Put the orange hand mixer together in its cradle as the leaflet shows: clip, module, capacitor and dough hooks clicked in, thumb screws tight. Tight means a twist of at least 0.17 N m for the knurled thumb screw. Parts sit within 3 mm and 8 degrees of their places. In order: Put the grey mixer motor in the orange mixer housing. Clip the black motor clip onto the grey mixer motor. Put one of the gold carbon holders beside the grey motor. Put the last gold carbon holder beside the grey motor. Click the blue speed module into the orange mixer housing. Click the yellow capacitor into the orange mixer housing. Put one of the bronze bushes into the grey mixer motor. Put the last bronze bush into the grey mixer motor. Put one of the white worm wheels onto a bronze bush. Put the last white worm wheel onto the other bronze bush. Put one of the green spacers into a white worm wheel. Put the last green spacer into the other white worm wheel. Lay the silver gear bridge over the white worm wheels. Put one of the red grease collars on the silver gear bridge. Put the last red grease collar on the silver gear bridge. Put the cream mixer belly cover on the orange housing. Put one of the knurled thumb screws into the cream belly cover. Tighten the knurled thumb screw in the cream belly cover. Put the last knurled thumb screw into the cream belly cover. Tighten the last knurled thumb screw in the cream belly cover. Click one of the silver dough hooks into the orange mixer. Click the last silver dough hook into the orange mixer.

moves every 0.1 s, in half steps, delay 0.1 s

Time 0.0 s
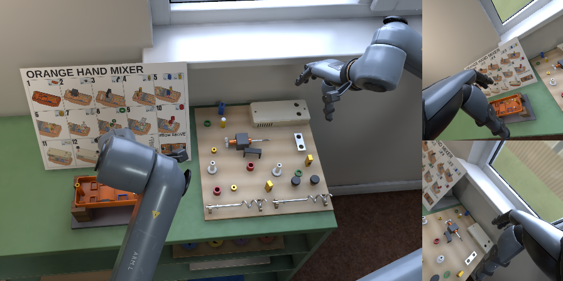C558 R568679396500600501460499591096t517487622i529606624m506607625r482607621e660668376 L464673343500600500540499408096t517513622i529394623m506393625r482393621e466673245

hold
R510492499
R528480499
R551464498
R572450498
R587442498
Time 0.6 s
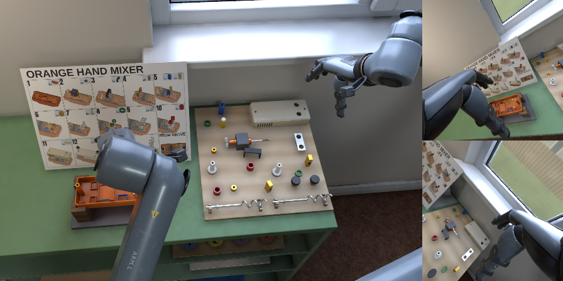C558 R575674396500600501459499591096t517487622i529606623m506607625r482607621e664666375 L464673343500600500540499408096t517513622i529394623m506393625r482393621e466673245

R594440497
R597442498
R599444498e579464436
R604448497e579460423
R606450497e573468417
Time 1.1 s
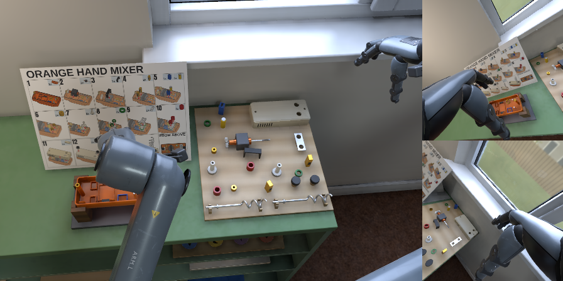C558 R601659395499600501459499591096t517487622i529606623m506607625r482607621e684659362 L464673343501600500540499408096t517513622i529394623m506393625r482393621e466673245

R604460497e555500435
R601470496e536536463
R585484500e523544480
R562494501e518530481
R537500500e511516488
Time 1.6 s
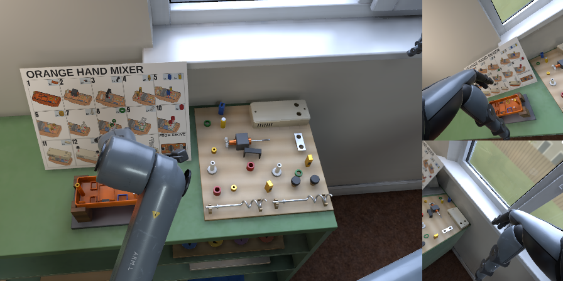C558 R626650394499600502459498591096t517487622i529606623m506607625r482607621e697661348 L464673343500600500540499408096t517513622i529394623m506393625r482393621e466673245

R516500500499502498500e505508496
R503500500e502500499
hold
hold
Lm500502500
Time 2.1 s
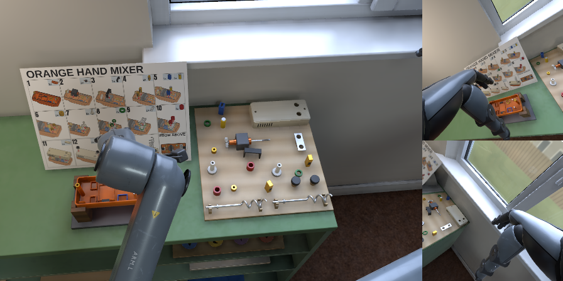C558 R629650394500600501460499591096t517487622i529606623m506607625r482607621e698663346 L464673343500600500540499408096t517513622i529394623m506393625r482393621e466673245

Lm500519499r501511502
Lm500544486r504542495
Li500501500m500555464r505563468
Lm500541458r504551450
Lm500518469r501523457
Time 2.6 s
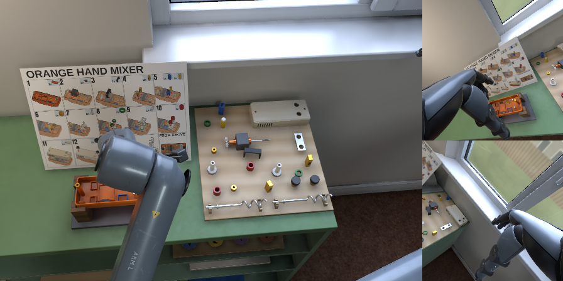C558 R629650394500600501460499592096t517487622i529606623m506607625r482607621e698663346 L464673343500600500540499408075t517513622i529395624m506447600r487450603e466673245

hold
Lm500501494r500501493
Li500501501m500500496r500499495
L508506506500502500500t500494502i499511502r500499496
L520514517500504500500t500489502i498516502
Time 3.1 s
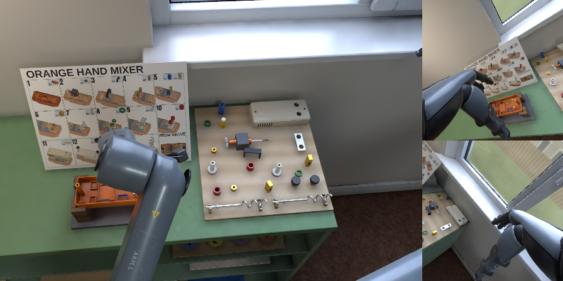C558 R629650394500600501460499592096t517487622i529606623m506607625r482607621e698663346 L464673343500600500540500408070t517513622i529396624m506456576r487460568e466673245

L535528533500508500500t500488501i499513500
L551542549501512502500t500488500i499509499
L562552558503514500500t500490500i500503500
L565554562503514500500t500494500i500505500
L567556564502514499500t500495500
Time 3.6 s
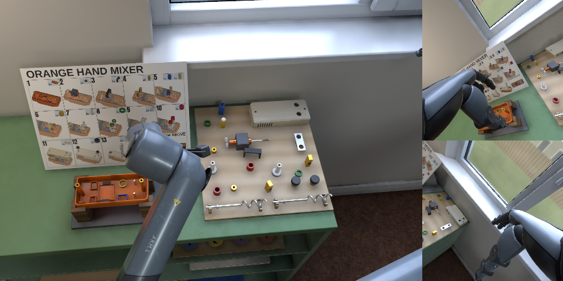C558 R629650394500600501460499592096t517487622i529606623m506607625r482607621e698663346 L476683355500600500531500405044t517495624i527413625m506456575r487460567e465673250

L568556562502516499500t500496500
L568556562503516500500t500501500
L567558564503516500500t500491500i499511499m500500498r500500499
L568558565504514499500t499500500i500501500m500500499r500501500
L568556562504514499500t500494500i500505500r500500499
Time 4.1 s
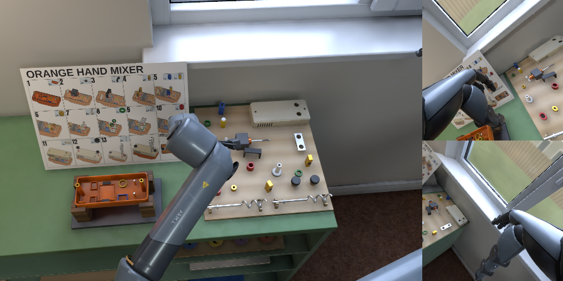C558 R629650394500600501460499592096t517487622i529606623m506607625r482607621e698663346 L495698372500600501517501401033t517489624i526422625m506456574r487460566e465681267

L568556562502516499500t500502500i501495501m500500501r500500501
L567556564502516499500i500496500
L567556564503514500500
L567556564503514500500
L564554561503514500500
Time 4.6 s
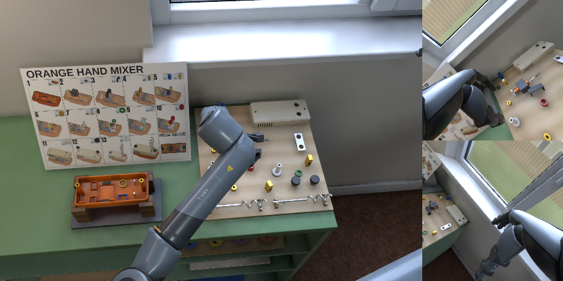C558 R629650394500600501460499592096t517487622i529606623m506607625r482607621e698663346 L513713389500600502504502400036t517490624i527418625m506456575r487460567e471691285

L559550555504514499500
L551546546504512499500
L543542540502510499500
L533538532502508499500
L523534523
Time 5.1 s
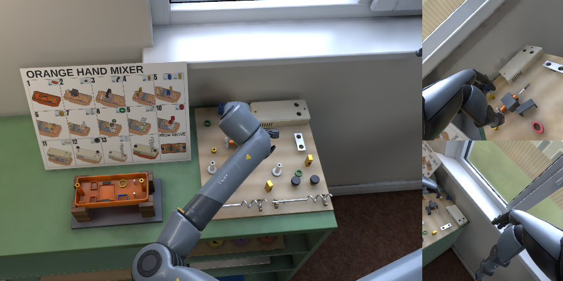C558 R629650394500600501460499592096t517487622i529606623m506607625r482607621e698663346 L527726402501600503492503400037t517490624i527417625m506456575r487460567e480697298

L513526512
hold
hold
hold
hold
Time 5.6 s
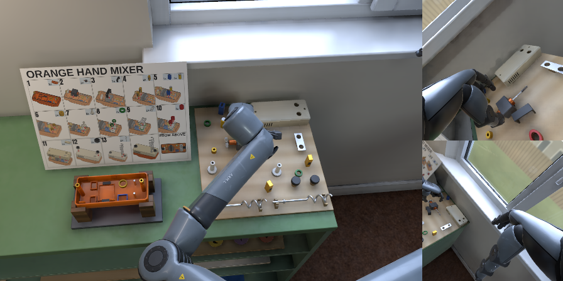C558 R629650394500600501460499592096t517487622i529606623m506607625r482607621e698663346 L530730404501600503491504400037t517490624i527417625m506456575r487460567e483700300

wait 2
L498516504500502500500
L497532508500504500500
L497538505
L498534504500502500500
L500530500
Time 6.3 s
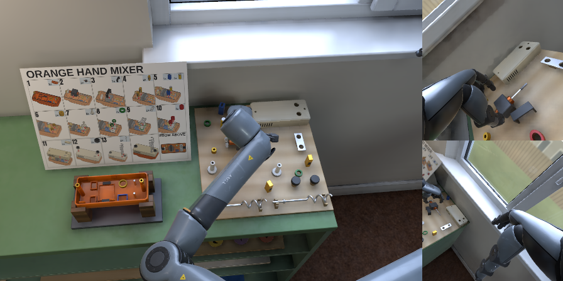C558 R629650394500600501460499592096t517487622i529606623m506607625r482607621e698663346 L529736405501600503490503401037t517490624i527417625m506456575r487460567e484702300

L500526500
L500516500
hold
hold
hold
hold
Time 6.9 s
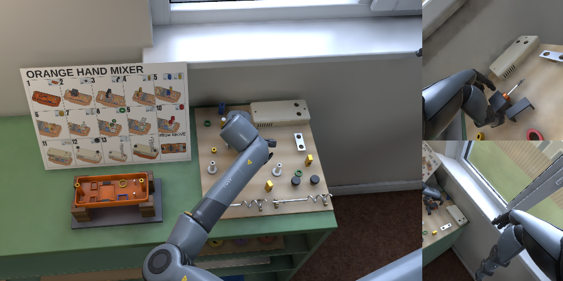C558 R629650394500600501460499592096t517487622i529606623m506607625r482607621e698663346 L529741405501600503489503401037t517490624i527417625m506456575r487460567e485704299

Lt500495500i499506500
Lt500489500i499511500
Lt500489500i499512500
Lt500495500i500505500
Lt500502500i500501500
Lt501495499i500507499m500500499r500500498
Lt501487498i499514497m500500497r500500497
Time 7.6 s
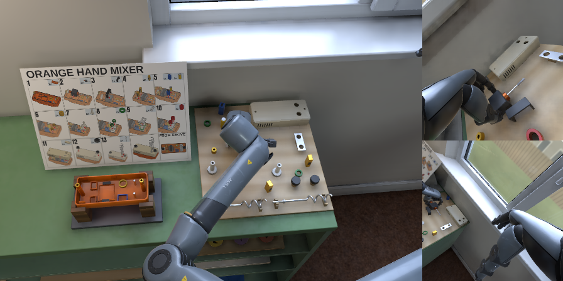C558 R629650394500600501460499592096t517487622i529606623m506607625r482607621e698663346 L529741405501600503489504401026t517484624i526426625m506456575r487460567e485704299

Lt501482496i498518495r500500497
L499490498m500500497r500500497
L497472497t503481496i499519495m500500497r500500497
L485456492m500500497r500500497
L460452479501500502500m500500497r500500497e470474478
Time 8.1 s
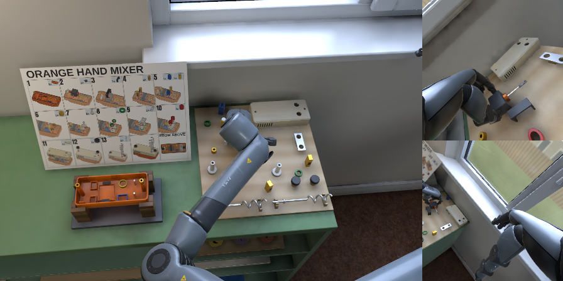C558 R629651394500600501460499592096t517487622i529606623m506607625r482607621e698663346 L529738405501600503489503401022t515481623i526429625m506456570r487460562e484703299

L438454466m500500497r500500497e460470461
L423456458503500503500e457470448
L418456455t505481496m500500497r500499498
L417456454503500503500
L417456454m500500497r500499498
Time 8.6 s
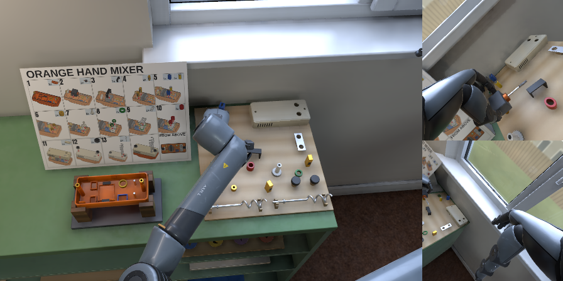C558 R629650394500600501460499591096t517487622i529606623m506607625r482607621e698663346 L510726395499600506489505401022t515481623i526429625m506456566r487459558e474696288

L417456454500500503500
L415454455501500504500
L415456455m500499499r500499499
L417458454501500502500
L417460454501500502500
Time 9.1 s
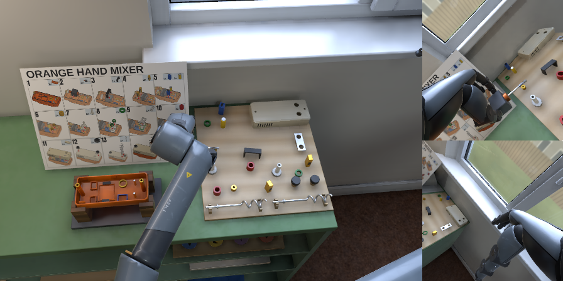C558 R629650394500600501460499591096t517487622i529606623m506607625r482607621e698663346 L487715383497600507489507401023t515481623i526429625m506455563r487458556e467687271

L415460452501500504500
L412462452501500504500
L412468452e498452449
L411474453501500502500
L411482453501500504500
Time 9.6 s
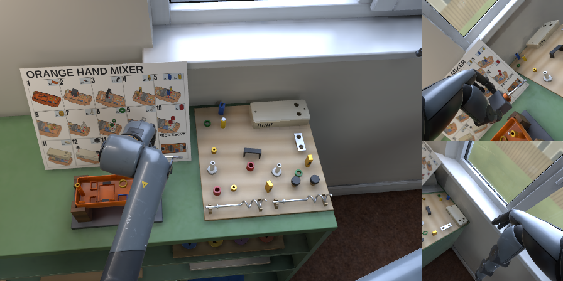C558 R629651394500600501460499592096t517487622i529606623m506607625r482607621e698663346 L463706371494599509489509401023t515481623i526429625m506455563r486458556e465675255

L408494450501500504500
L415504452
L426514458501498502500
L444520470
L463522479500500503500
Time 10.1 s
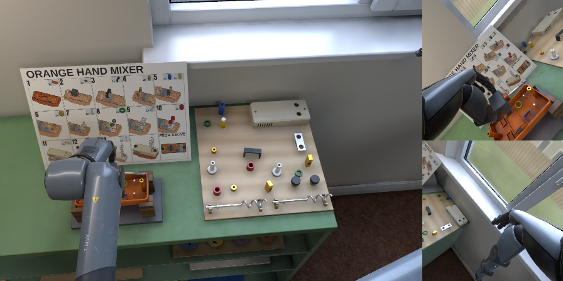C558 R629650394500600501460499592096t517487622i529606623m506607625r482607621e698663346 L441708359492599511489510401023t515481623i526429625m506455563r486458556e466669245

L481516490
L493506495
hold
Lt505481496
hold
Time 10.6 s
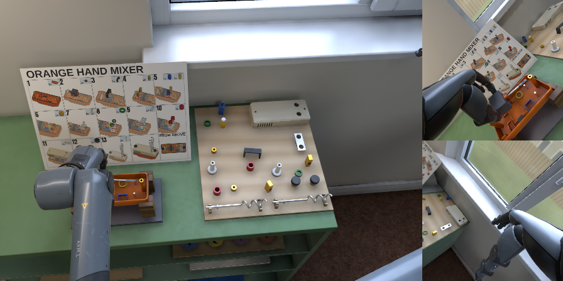C558 R629650394500600501460499592096t517487622i529606623m506607625r482607621e698663346 L437711357491599511489510401023t516481623i526429625m506455563r486458556e466670244

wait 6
L502496499
hold
hold
hold
L502498499500496500500
L505502496501488502500
